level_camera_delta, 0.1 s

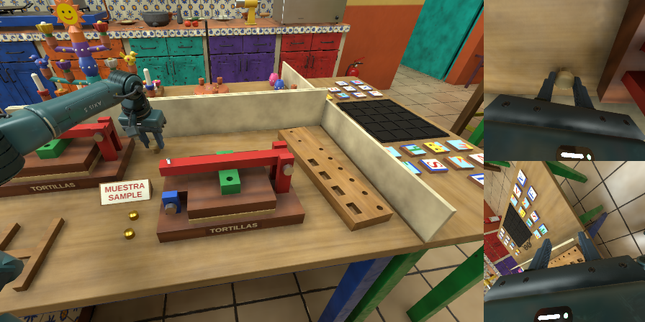R 424 196 205, 26 85 45, -22 51 -83, 52. L -273 393 594, 3 97 24, -99 0 10, 34. Base. Head 20 38. Camera 425, 0 61 79, 100 0 0

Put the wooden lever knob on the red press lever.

L501478499500500500466 B500500500 E500500
